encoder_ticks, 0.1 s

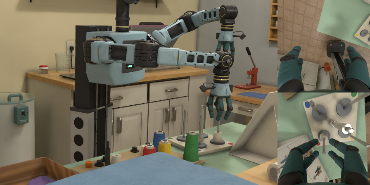R joints 93 18 -96 68 94 -86 -92, 562 -77 130, 1 0 -100, -79 62 -1, 25, tips 19 -21 131, 19 21 131, -19 20 131, -19 -21 131. L joints 141 57 -123 99 117 -98 126, 449 300 315, 0 0 -100, 0 -100 0, 112, tips 19 66 131, 19 -66 131, -19 -66 131, -19 66 131. Torso joints 711. Base. Camera 1075 -1655 524, -48 86 -19, 87 49 3
3103,2248,959,2820,3114,1069,1003,25,19,-21,131,19,21,131,-19,20,131,-19,-21,131,3654,2698,651,3172,3380,930,3480,112,19,66,131,19,-66,131,-19,-66,131,-19,66,131,711,0,0,2048

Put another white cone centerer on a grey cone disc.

3171,2353,976,2931,3158,1010,1004,26,19,-21,131,19,20,131,-19,21,131,-19,-21,131,3654,2697,652,3172,3380,930,3481,112,19,66,131,19,-66,131,-19,-66,131,-19,66,131,711,0,0,2048
